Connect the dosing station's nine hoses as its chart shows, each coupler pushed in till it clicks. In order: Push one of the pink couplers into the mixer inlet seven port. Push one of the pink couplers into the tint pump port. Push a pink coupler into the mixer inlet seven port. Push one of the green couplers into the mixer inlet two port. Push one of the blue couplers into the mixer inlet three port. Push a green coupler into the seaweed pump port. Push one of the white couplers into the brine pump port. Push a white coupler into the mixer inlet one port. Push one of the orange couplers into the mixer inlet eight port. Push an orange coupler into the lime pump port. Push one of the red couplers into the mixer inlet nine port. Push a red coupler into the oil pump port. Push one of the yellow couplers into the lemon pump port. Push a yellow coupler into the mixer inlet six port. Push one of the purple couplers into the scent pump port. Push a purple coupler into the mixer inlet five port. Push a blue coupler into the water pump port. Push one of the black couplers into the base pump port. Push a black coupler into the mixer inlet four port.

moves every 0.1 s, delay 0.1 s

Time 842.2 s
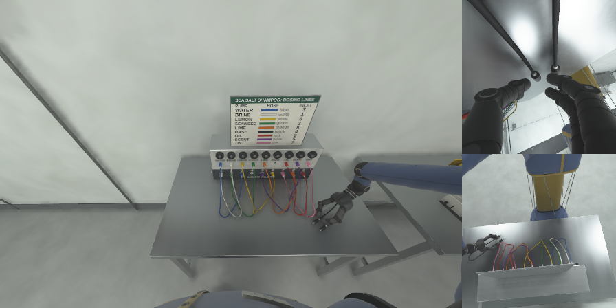C543 R628713346429560464523471407028t500473677i515523678m485523678e678576298

R492510498500501500500t500502499
R496507499
R498503499
hold
Rt500499501
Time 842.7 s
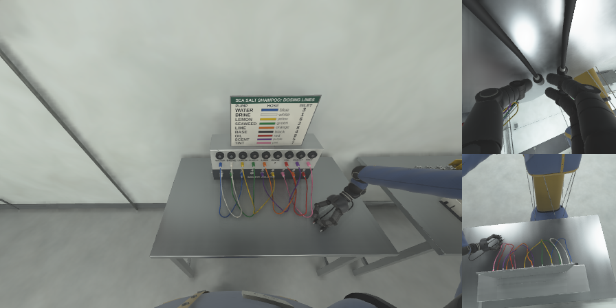C543 R624717346428560465522471407024t500476676i515523678m485523678e678579298

Ri500501501
Rt500498501
R500502497t500501500i500499500m500498500
R501503497t500499501m500499500
Rt500503501i500494500m500495500
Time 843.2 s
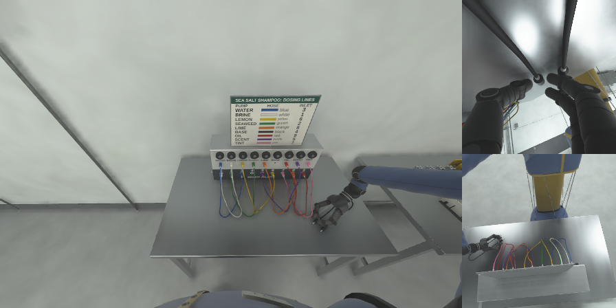C543 R625717346428560465522471407024t500477676i515523678m485523678e678579298

R501503496t500503501i500495500m500495500
Rt500504501i500495500m500495500
Rt500504501i500495500m500495500
Rt500504500i500495500m500495500
Rt500499500i500499500m500495500
